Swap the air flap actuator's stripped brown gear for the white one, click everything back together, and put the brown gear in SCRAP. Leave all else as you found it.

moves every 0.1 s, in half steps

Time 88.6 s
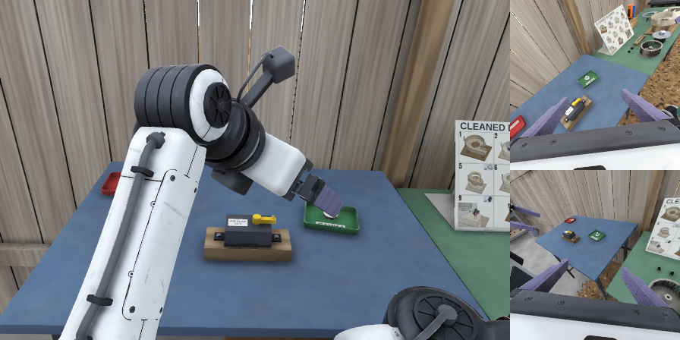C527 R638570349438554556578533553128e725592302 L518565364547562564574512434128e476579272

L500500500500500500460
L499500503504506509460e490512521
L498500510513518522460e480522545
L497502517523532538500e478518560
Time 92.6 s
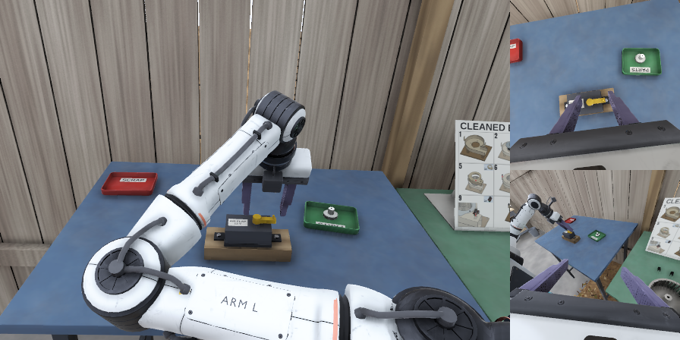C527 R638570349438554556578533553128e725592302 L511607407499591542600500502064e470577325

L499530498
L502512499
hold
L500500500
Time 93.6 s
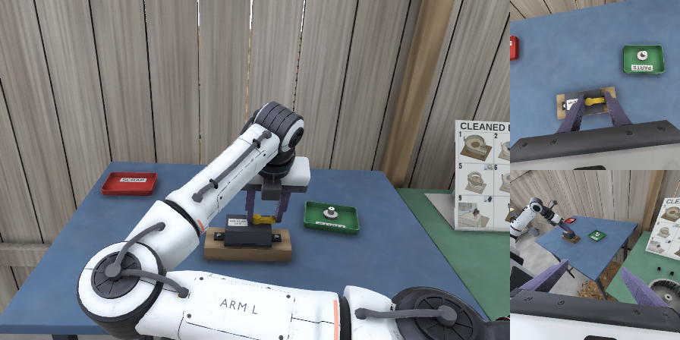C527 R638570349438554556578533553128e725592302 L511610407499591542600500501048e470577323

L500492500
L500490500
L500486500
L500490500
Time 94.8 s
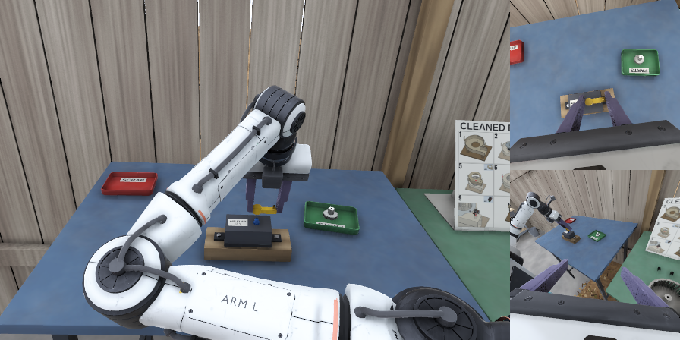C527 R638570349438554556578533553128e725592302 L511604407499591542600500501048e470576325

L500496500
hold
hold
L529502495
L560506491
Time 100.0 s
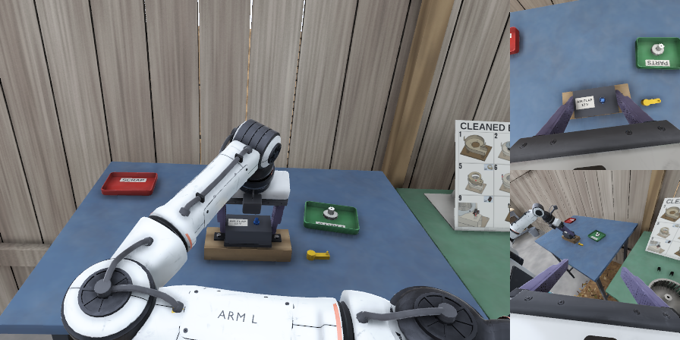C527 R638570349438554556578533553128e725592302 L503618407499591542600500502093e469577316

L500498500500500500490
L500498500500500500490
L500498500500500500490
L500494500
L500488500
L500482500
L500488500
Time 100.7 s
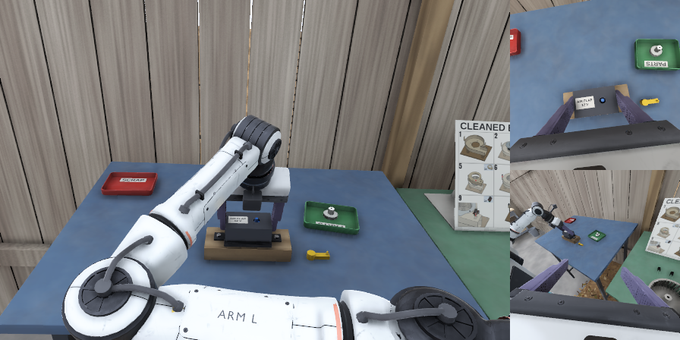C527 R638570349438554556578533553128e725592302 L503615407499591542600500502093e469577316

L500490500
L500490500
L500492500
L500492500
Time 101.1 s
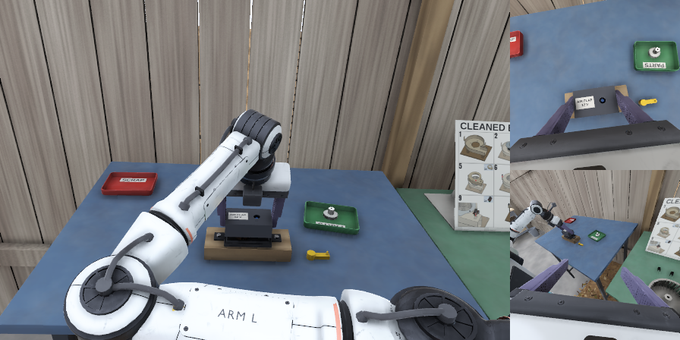C527 R638570349438554556578533553128e725592302 L503613407499591542600500502093e469577317

L500490500
L500488500
hold
hold
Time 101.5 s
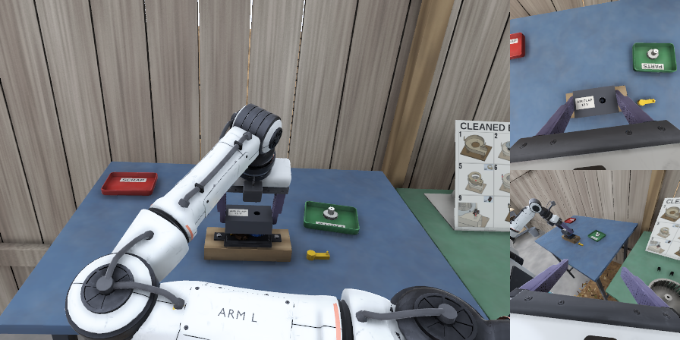C527 R638570349438554556578533553128e725592302 L503611407499591542600500502093e469577318

hold
L500476496
L500452487e503506510
L500456464e499510494
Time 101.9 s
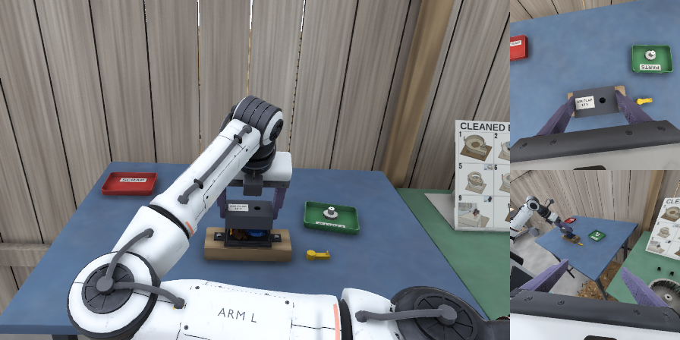C527 R638570349438554556578533553128e725592302 L503606406499591542600500502093e469577319

L500476442e496514469
L501494426
L502512423
L500536442
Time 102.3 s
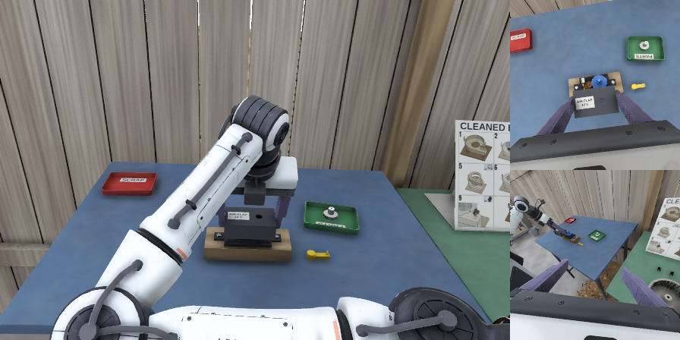C527 R638570349438554556578533553128e725592302 L503604391499590543600500502093e468580308

L501562466
L500586487e505516446
L500594496500500500500
L500574500
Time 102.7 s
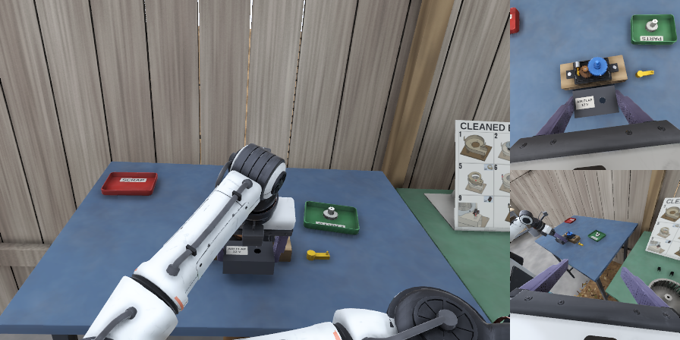C527 R638570349438554556578533553128e725592302 L504621387499591542600500502093e469583296

L500546500500500500517
L500522500
hold
hold
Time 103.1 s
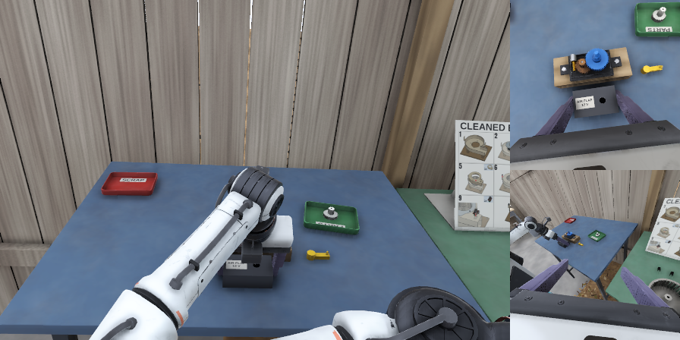C527 R638570349438554556578533553128e725592302 L503628387499591542600500502103e469583294

L500500500
hold
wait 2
L500472500
L500444500e497504521
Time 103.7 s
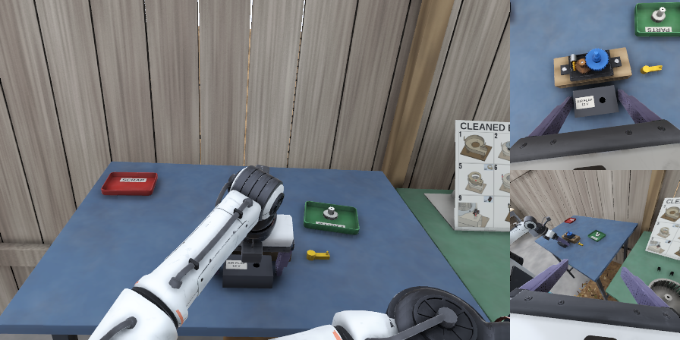C527 R638570349438554556578533553128e725592302 L503625387499591542600500502110e469583294

L501426502
L501420506
L503430521500500500500
L507448541500500500460
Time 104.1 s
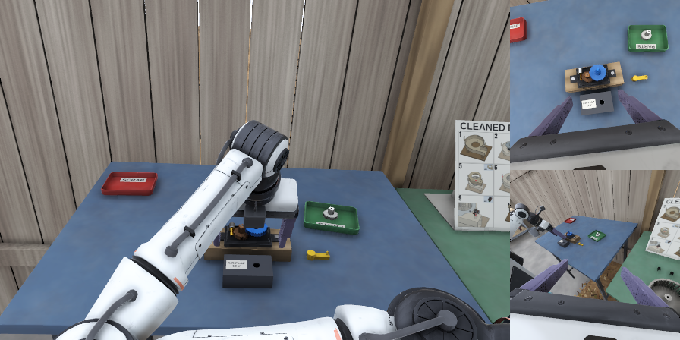C527 R638570349438554556578533553128e725592302 L504609389499591542600500502110e468581303

L511472564500500500460
L513492576500500500460
L513500572
L510500557
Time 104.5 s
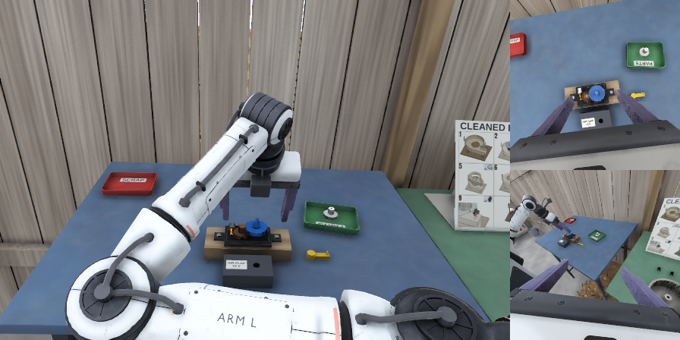C527 R638570350438554556578533553128e725592302 L506606404500591541600500502094e469577320

L505500533503500501460
L501500511503500501460
L500500500502500499471
hold
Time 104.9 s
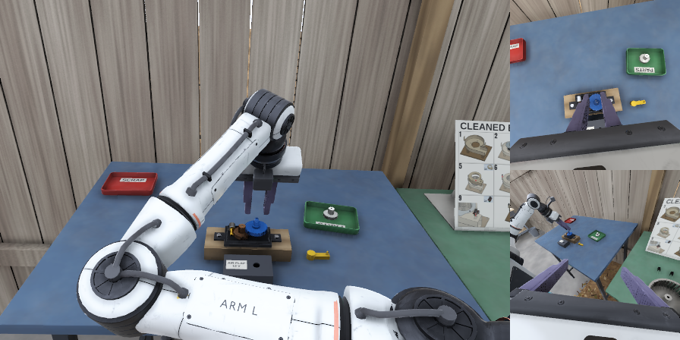C527 R638570349438554556578533553128e725592302 L507606408499591542600500502027e470576323

hold
hold
L500516500
L500532500501500502493
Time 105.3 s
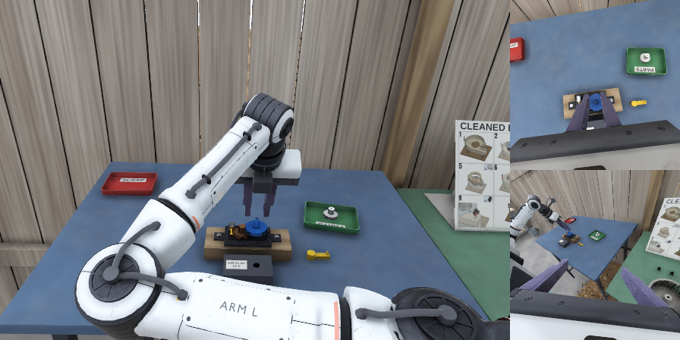C527 R638570349438554556578533553128e725592302 L507608408499591542600500502020e469576322

L500530500
L500518500
L500508500
L500504500
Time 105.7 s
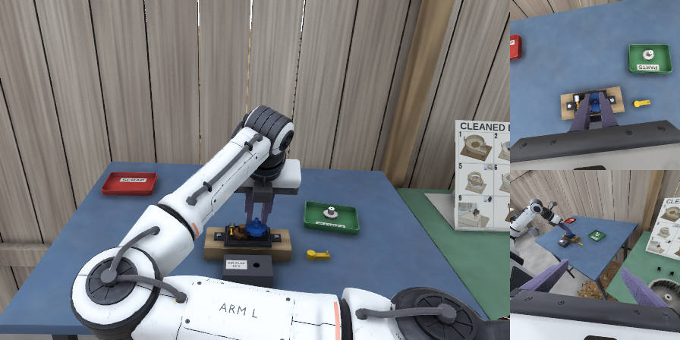C527 R638570349438554556578533553128e725592302 L507612408499590543600500502020e469576320

hold
L500500500500500500480
hold
hold
hold
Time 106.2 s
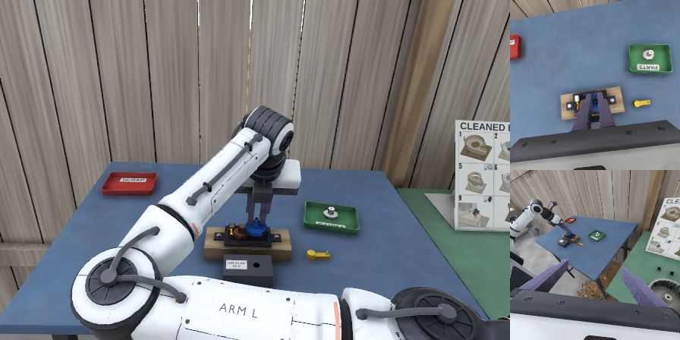C527 R638570349438554556578533553128e725592302 L507612408499590543600500502011e469576320

hold
hold
L500498500
L500486500
L501472502
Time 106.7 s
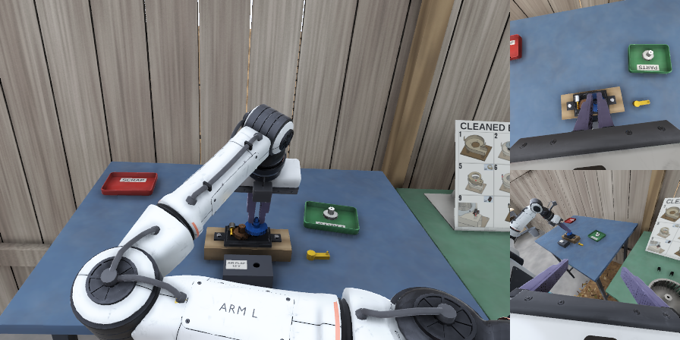C527 R638570349438554556578533553128e725592302 L507610408499590543600500502010e469576320

L500468513
L496472529
L493484555
L494498574500500500500
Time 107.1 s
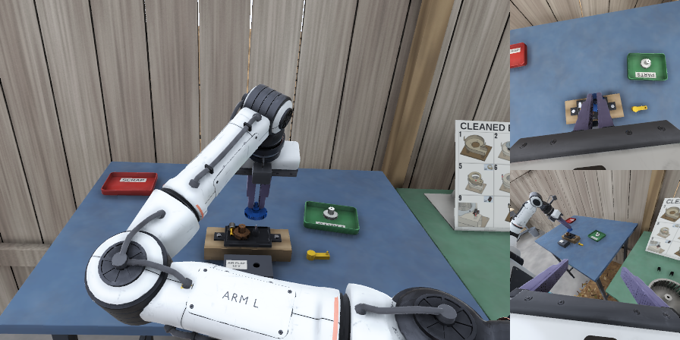C527 R638570349438554556578533553128e725592302 L506605414499591542600500502010e471575328

L494522570
L495546554
L496570529
L498584510
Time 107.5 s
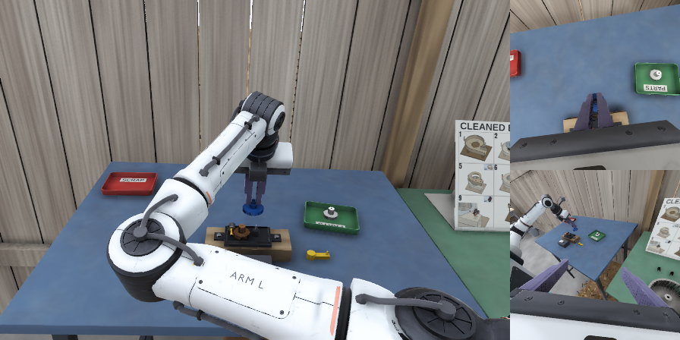C527 R638570349438554556578533553128e725592302 L506612426499591542600500502010e473575334

L498570501
L499546498500500500517
L501524497
hold
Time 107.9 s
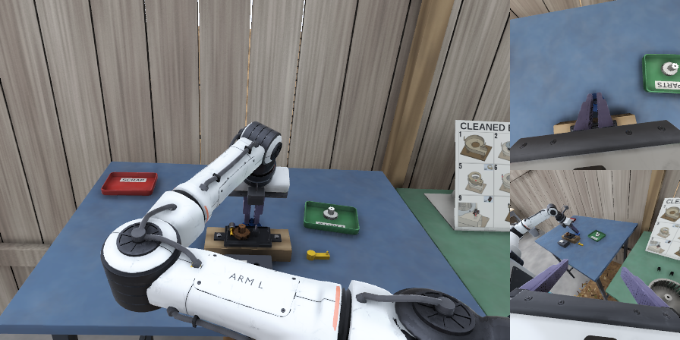C527 R638570349438554556578533553128e725592302 L505625426499591542600500502012e472575332

L500500500
hold
hold
hold
L500468500
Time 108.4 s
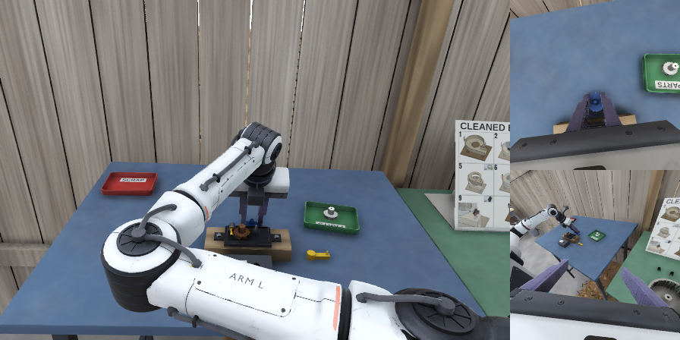C527 R638570349438554556578533553128e725592302 L505625426499591542600500502027e472575332

L499436498
L496428487
L493436472502500499500
Re498500501 L485458447e487508460
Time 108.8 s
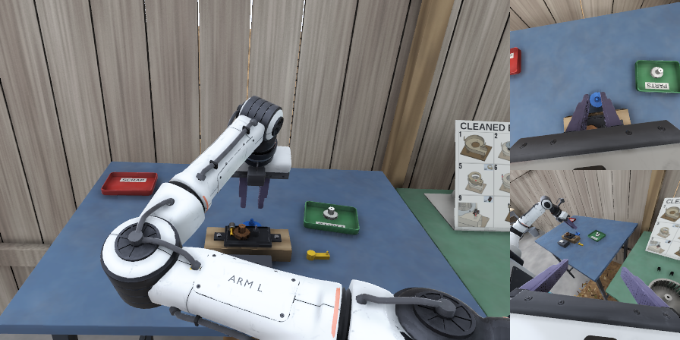C527 R638570350438554556578533553128e725592302 L505613424499591542600500502027e472575331

L477482427503500501500e482514431
L478498424504500500500e484514421
L483504433
L490502461
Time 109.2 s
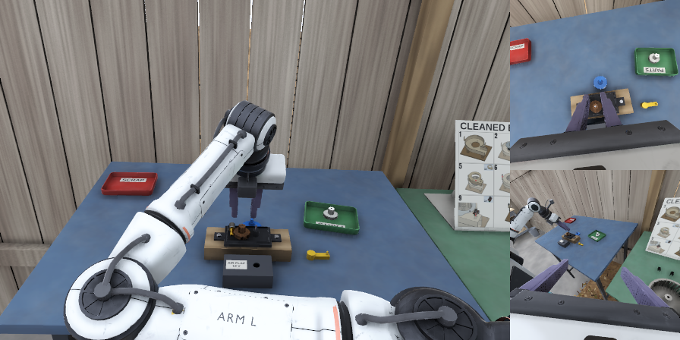C527 R638570349438554556578533553128e725593302 L500609408499589545600500502027e469578316

hold
hold
hold
L500518500
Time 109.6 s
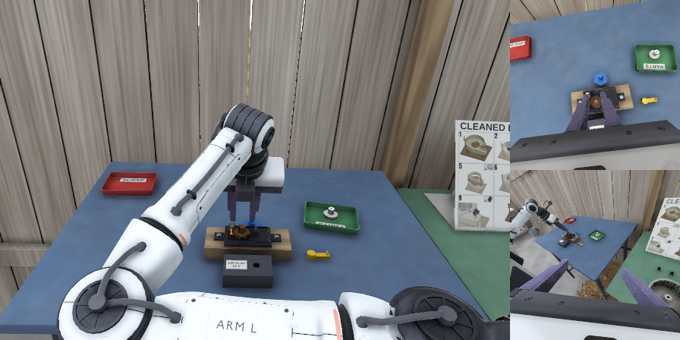C527 R638570349438554556578533553128e725593302 L500609406499589545600500502027e468578314

L500534500500498500493
L498530501
L501516502
L500508500
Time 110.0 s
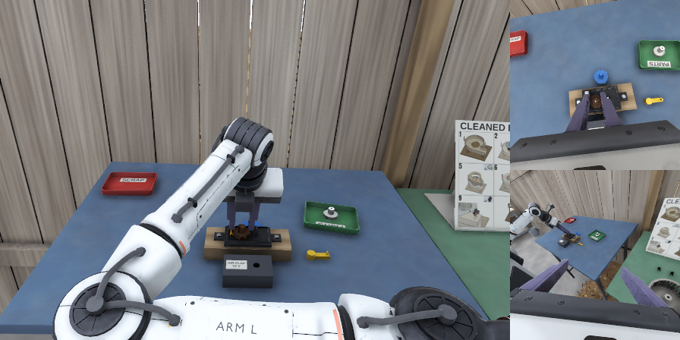C527 R638570349438554556578533553128e725592302 L500615406499589545600500503024e468578312

hold
L500500500
L500500500500500500480
hold
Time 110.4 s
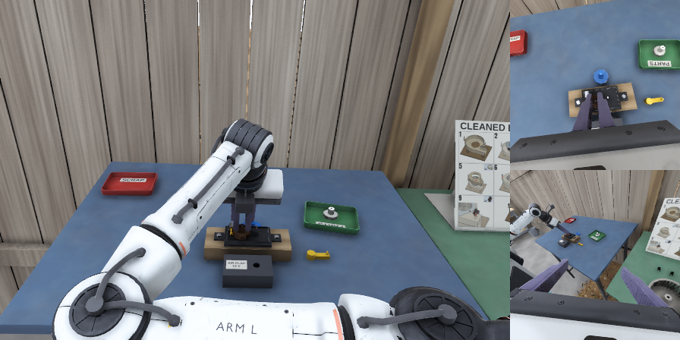C527 R638570349438554556578533553128e725592302 L500615406499589545600500503012e468578312

hold
hold
L500496500
L500476500
L499456503
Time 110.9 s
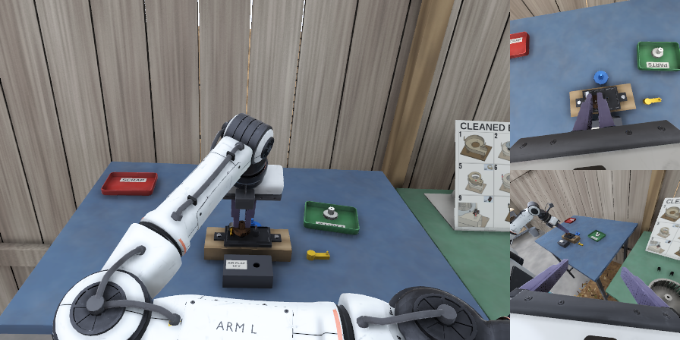C527 R638570349438554556578533553128e725593302 L500612406499589545600500503012e468578312

L493456512
L485468528
L471484554
L456496578
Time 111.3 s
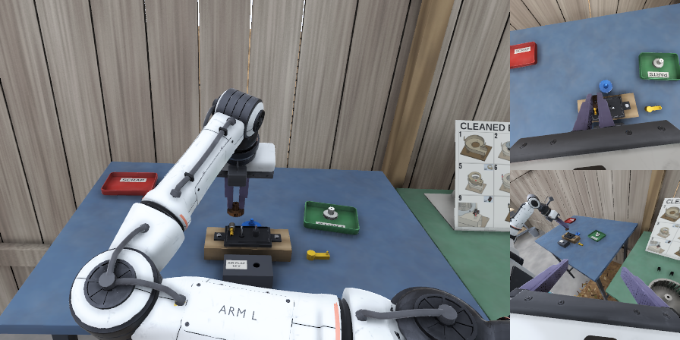C527 R638570349438554556578533553128e725592302 L496606413499589545600500503012e469576320

L448502590
L447504591
L452522579
L462544563
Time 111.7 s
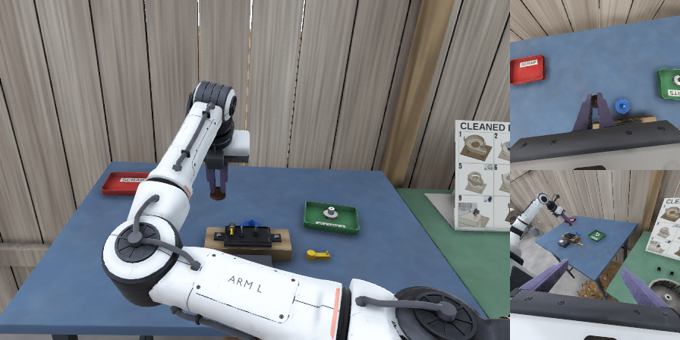C527 R638570349438554556578533553128e725592302 L484609433499590544600499503012e472575333

L476568538
L490582516
L497570504
L500546500502500499515
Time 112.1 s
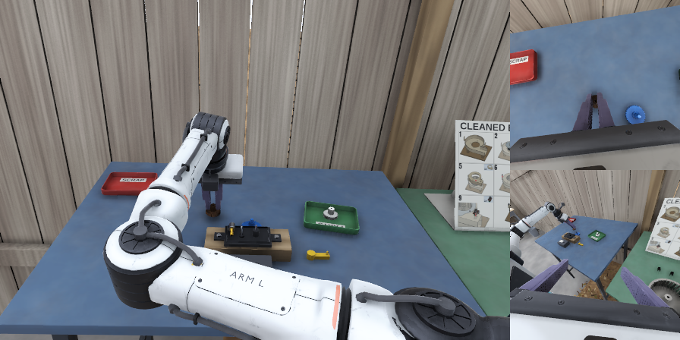C527 R638570349438554556578533553128e725593302 L482623436499589545600500503012e472575333

L502524499
hold
hold
hold
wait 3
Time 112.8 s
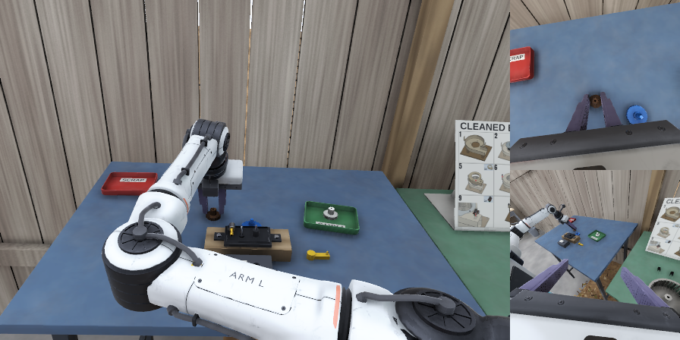C527 R638570349438554556578533553128e725593302 L482626436499589545600500503027e472575332

L500472500
L500444500
L504428500
L512426501
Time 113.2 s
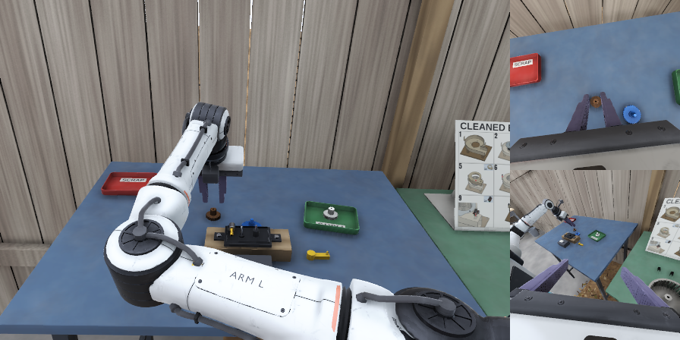C527 R638570349438554556578533553128e725592302 L483616436499589545600500503027e473575334

L532440502498502501500
L557462503
L579482506500502500500
L592494506500502500500
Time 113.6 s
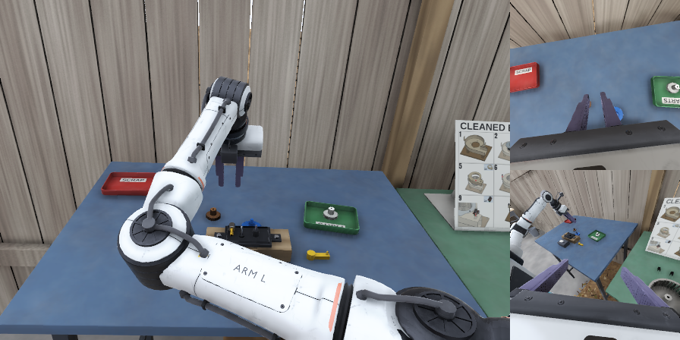C527 R638570349438554556578533553128e725592302 L494607437499589545600500501027e475575340

L599500507
Re500498500 L604502507498504501500e522492540
L604502507
L603498505499504498500
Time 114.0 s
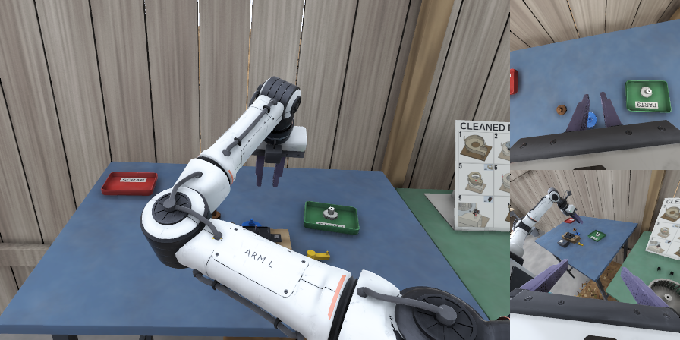C527 R638570349438555556578533553128e725592302 L516606439500590545600501499027e480573349

L603502505
L604500507500504500500
L601500506
L596506504500502500500
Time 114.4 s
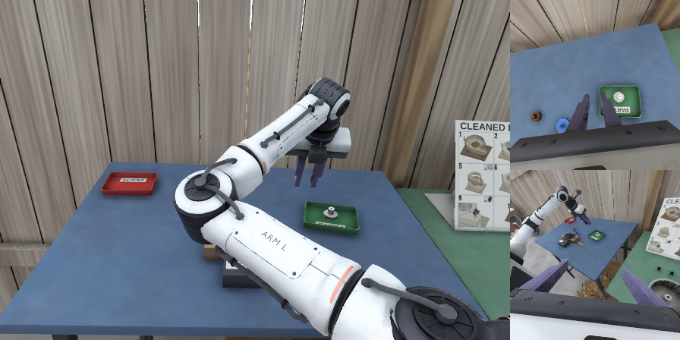C527 R638570349438554556578533553128e725592302 L539607440501590544600501497027e489572360

L585524505499502498500
L570540506
L544550503499502498500
L521552501
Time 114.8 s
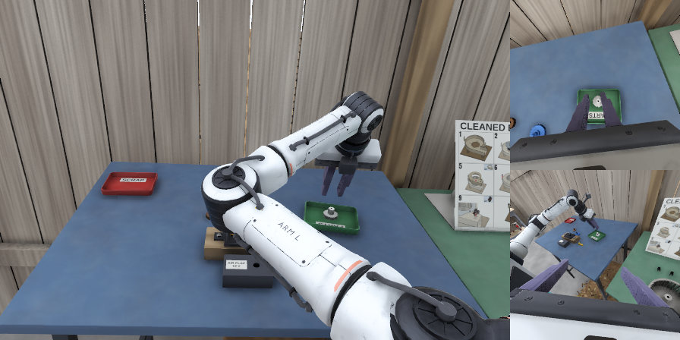C527 R638570350438554556578533553128e725592302 L554614441501590543600500496027e496574367

L504532500
L500510500
hold
hold
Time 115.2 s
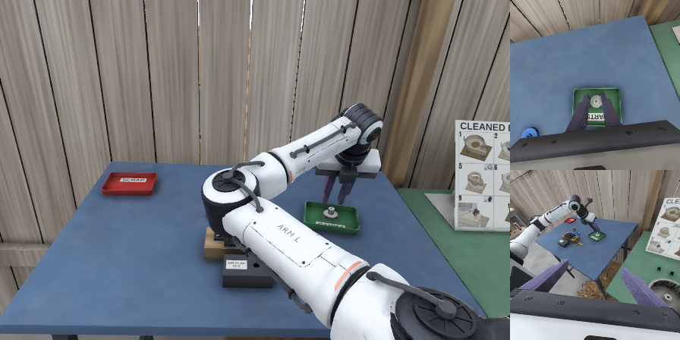C527 R638570349438554556578533553128e725592302 L555619441502590543600500496027e496575367

L500518500
L501536502500502500493e497502495
L501534502
L500518500
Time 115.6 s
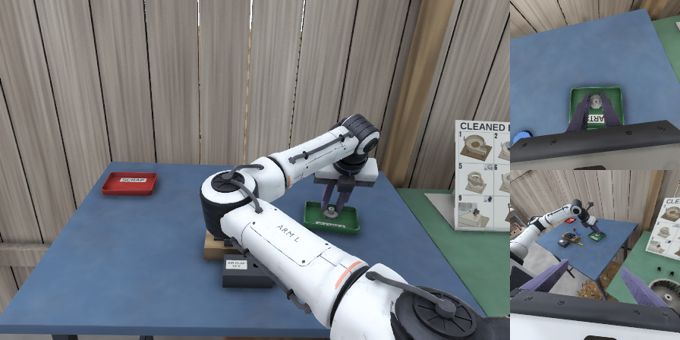C527 R638570349438554556578533553128e725592302 L555624441502590543600500495020e495576366

hold
L500502500
L500500500500500500480
hold
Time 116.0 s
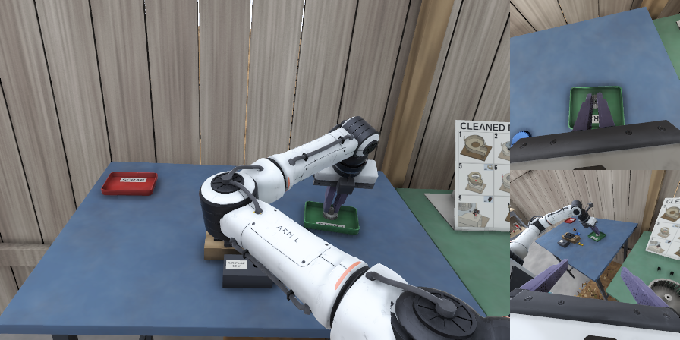C527 R638570349438554556578533553128e725592302 L555625441502590543600500495012e495576366

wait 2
L500496500
L500470500
L499440498
L486422489500498500500
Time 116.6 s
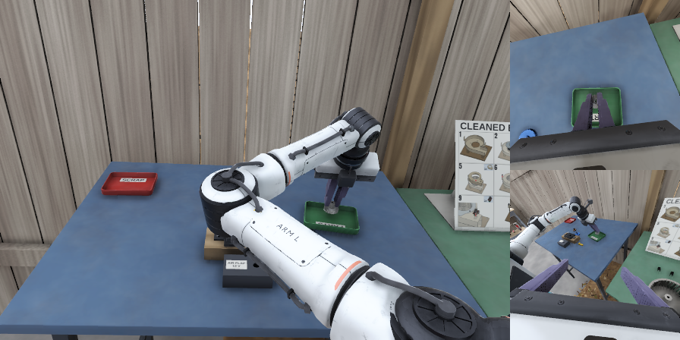C527 R638570349438554556578533553128e725592302 L555618441502590543600500495012e495574366

L468420480
L443440466500498500500
L425466452
L413486445500496500500
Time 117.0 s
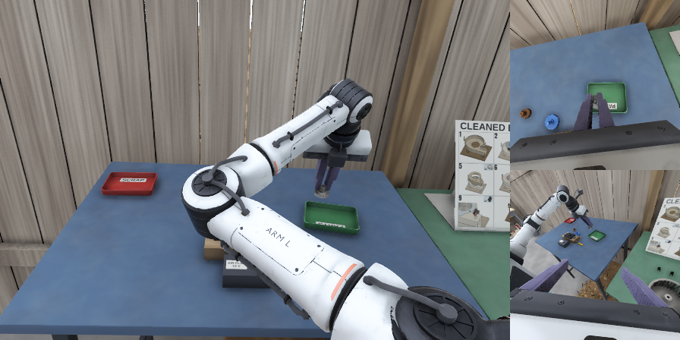C527 R638570349438554556578533553128e725592302 L546606435502590544600500496012e488572359

L407498443
L406502441498496501500
L406502439
L405500442498496501500
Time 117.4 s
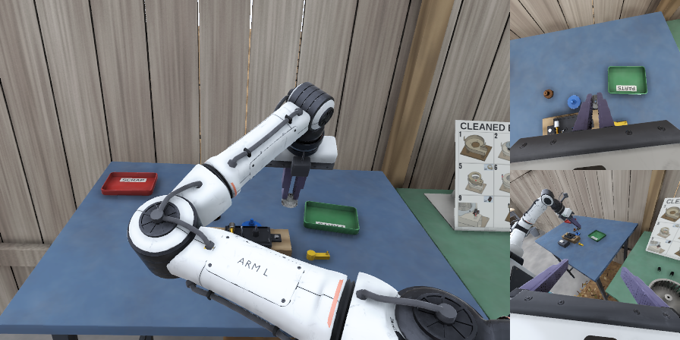C527 R638570349438554556578534553128e725592302 L523605421501590544600500499012e475574340

L407500443498496501500
L414500447e473514418
L423502451498496501500e481516425
Re498500501 L445514465e489514445
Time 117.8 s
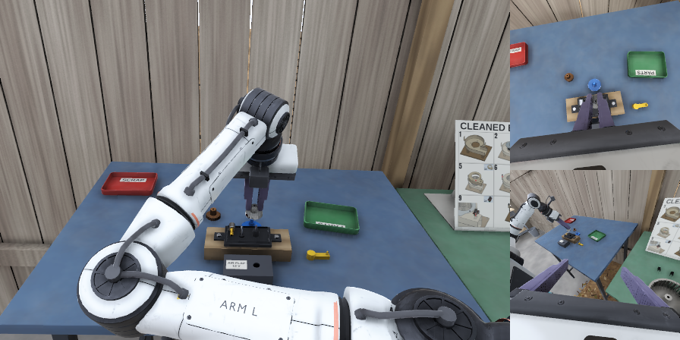C527 R638570349438554556578533553128e725593302 L504605409499590544600500502012e469577321

L469520482
L488516493
hold
hold
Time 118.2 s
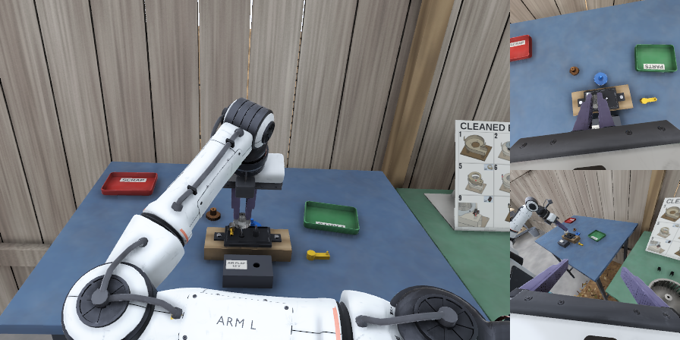C527 R638570349438554556578533553128e725593302 L500608406499590543600500502012e469578316

hold
L500504500
L500508500
L500512500
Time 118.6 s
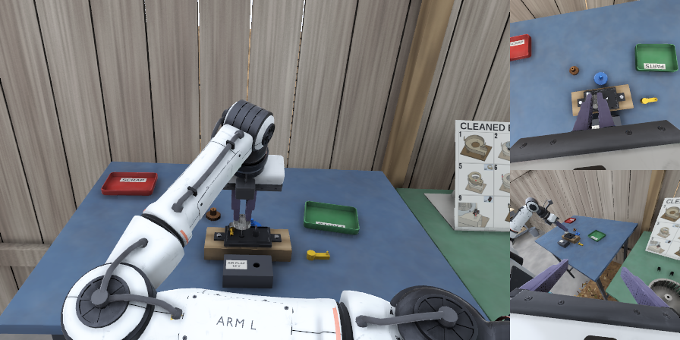C527 R638570349438554556578533553128e725593302 L500609406499590543600500502012e469578316

L500512500
hold
hold
hold
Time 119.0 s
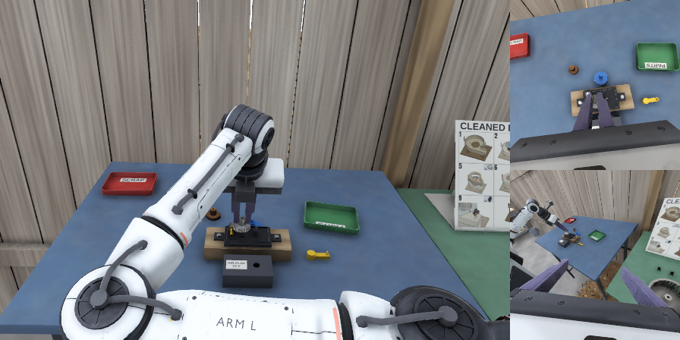C527 R638570349438554556578533553128e725593302 L500610406499590543600500502012e468578315

L500516500
L500530500
L500524500
L500512500502500499512
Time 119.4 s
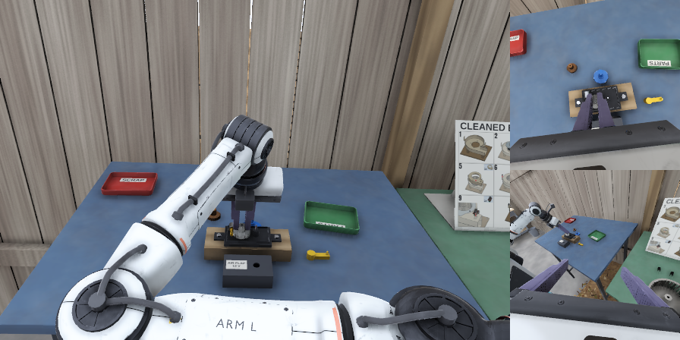C527 R638570349438554556578533553128e725593302 L500615406499590543600500502012e468578313

hold
hold
hold
hold
hold
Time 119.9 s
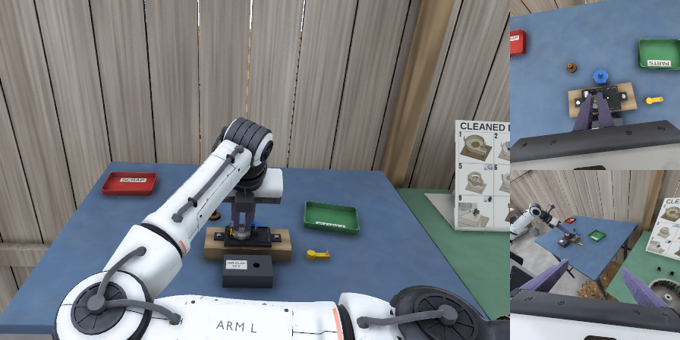C527 R638570349438554556578533553128e725593302 L500615406499590544600500502012e468578313

hold
hold
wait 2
L500480500
L499462503
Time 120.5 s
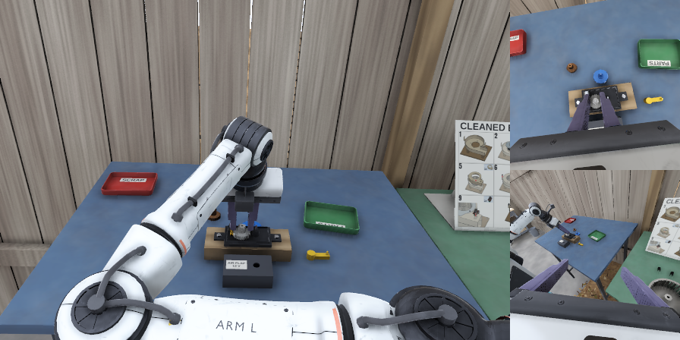C527 R638570349438554556578533553128e725593302 L500615406499590544600500502024e468578313

L503466516
L509478531498500501503
L517490552
L519502566
